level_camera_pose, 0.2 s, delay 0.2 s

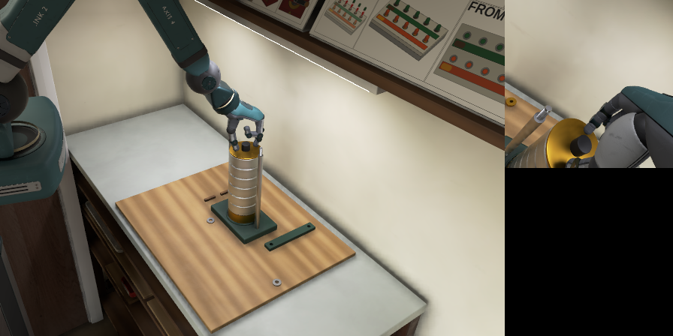R 7 667 1060, 0 100 0, 91 0 41, 23, tips 15 20 124, 15 73 125, 6 44 69. Base. Camera 928, 2 57 82, 100 -3 0
R502667515500600500591500541023t500500500i500500500m500500500 B500500500

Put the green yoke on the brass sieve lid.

R502665514500600500591500541024m500499506
